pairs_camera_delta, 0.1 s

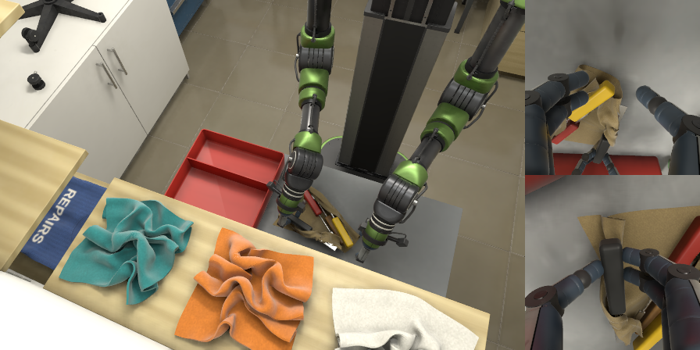R 88 128 1211, 8 48 88, 60 -72 34, 16, tips 0 -17 144, 12 16 146, -12 17 146. L 283 197 1118, -5 43 90, -42 81 -41, 49, tips 0 33 146, 12 -32 146, -12 -32 147. Base. Camera 1183, -8 -48 -88

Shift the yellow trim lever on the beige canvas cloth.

R: position x=-1 y=+5 z=+5 rotation rx=-0.1 ry=+0.1 rz=+0.0 grip=-15 thumb thumb_x=+0 thumb_y=+20 thumb_z=-9 index index_x=+0 index_y=-16 index_z=-6 middle middle_x=+0 middle_y=-16 middle_z=-6 | L: position x=-12 y=-14 z=+7 rotation rx=-1.4 ry=+3.9 rz=+2.0 grip=+1 thumb thumb_x=+0 thumb_y=-1 thumb_z=-1 index index_x=+0 index_y=+0 index_z=+0 middle middle_x=+0 middle_y=+0 middle_z=+0 | base forward=+0 left=+0 turn_left=+0.0
